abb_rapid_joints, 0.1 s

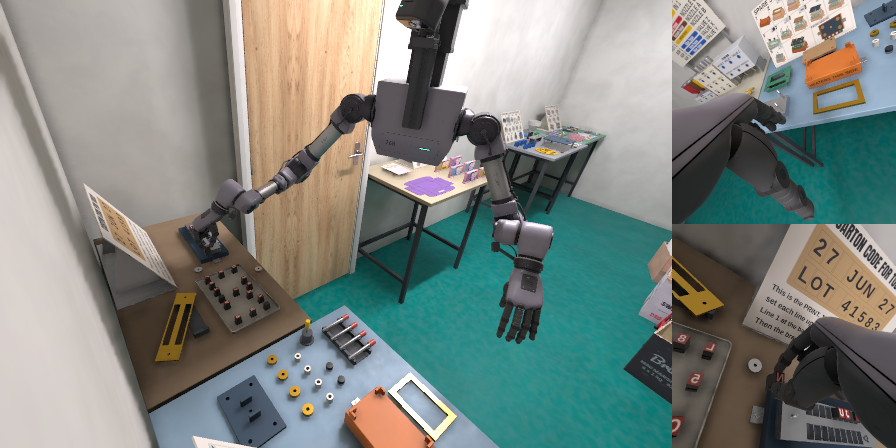R joints 5 37 82 11 -61 47, 480 -592 96, 0 0 -100, 72 -70 0, 3, tips 14 34 124, 22 59 125, 5 45 63, -12 42 56, -28 40 51. L joints 3 30 117 25 -80 13, 487 386 198, 0 0 -100, -100 0 0, 96, tips 15 12 123, 26 -105 124, 5 -106 125, -16 -106 122, -40 -102 103. Torso joints 594. Base. Camera 1214 162 795, -81 -29 -51, -38 92 8
T_ROB_R: MoveAbsJ [4.7,37.1,82.3,10.9,-61.1,46.8], vmax, fine, tool0;
T_ROB_R: g_MoveTo 3.1;
T_ROB_R: Set_thumb [14.1,34.0,123.8];
T_ROB_R: Set_index [21.5,59.3,125.3];
T_ROB_R: Set_middle [5.0,45.0,63.4];
T_ROB_R: Set_ring [-11.7,42.2,56.4];
T_ROB_R: Set_little [-27.7,39.8,51.0];
T_ROB_L: MoveAbsJ [3.3,30.4,116.7,25.3,-80.0,13.4], vmax, fine, tool0;
T_ROB_L: g_MoveTo 96.0;
T_ROB_L: Set_thumb [15.0,12.0,123.1];
T_ROB_L: Set_index [25.9,-105.4,124.4];
T_ROB_L: Set_middle [5.0,-106.2,125.3];
T_ROB_L: Set_ring [-16.1,-106.3,121.7];
T_ROB_L: Set_little [-39.7,-102.0,103.2];
Set_torso [594.2];
Set_base [0.0,0.0,0.0];

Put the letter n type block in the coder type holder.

T_ROB_R: MoveAbsJ [-1.0,44.6,81.8,17.9,-55.8,48.7], vmax, fine, tool0;
T_ROB_R: g_MoveTo 0.5;
T_ROB_R: Set_thumb [16.3,43.1,121.2];
T_ROB_R: Set_index [20.5,49.9,122.1];
T_ROB_R: Set_middle [5.0,45.0,63.3];
T_ROB_R: Set_ring [-11.6,42.2,56.3];
T_ROB_R: Set_little [-27.5,39.9,50.9];
T_ROB_L: MoveAbsJ [3.3,30.2,116.7,25.1,-80.0,13.3], vmax, fine, tool0;
Set_base [0.2,-0.2,0.0];
